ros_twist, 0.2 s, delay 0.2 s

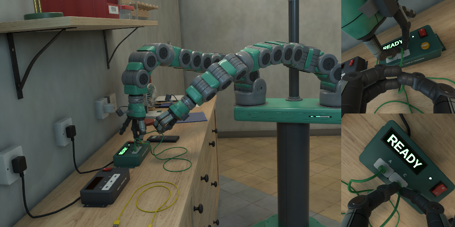R 814 -479 875, 8 -4 -100, -47 -88 0, 46, tips 0 -6 142, 12 104 127, -12 9 145. L 788 -402 908, 39 -68 -62, -88 -8 -47, 0, tips 0 7 130, 12 -3 130, -12 -2 132. Camera 1986 239 1279, -88 -42 -22, -42 91 -8

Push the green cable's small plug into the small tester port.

right_twist: {linear: {x: -0.010, y: -0.001, z: 0.002}, angular: {x: 0.00, y: 0.00, z: 0.00}}
right_gripper: {position: 0.031}
right_thumb: {thumb_x: 0.000, thumb_y: 0.000, thumb_z: 0.000}
right_index: {index_x: 0.000, index_y: 0.000, index_z: 0.000}
right_middle: {middle_x: 0.000, middle_y: 0.000, middle_z: 0.000}
left_twist: {linear: {x: 0.002, y: 0.000, z: 0.000}, angular: {x: 0.00, y: 0.00, z: 0.00}}
left_gripper: {position: 0.000}
left_thumb: {thumb_x: 0.000, thumb_y: 0.000, thumb_z: 0.000}
left_index: {index_x: 0.000, index_y: 0.000, index_z: 0.000}
left_middle: {middle_x: 0.000, middle_y: 0.000, middle_z: 0.000}
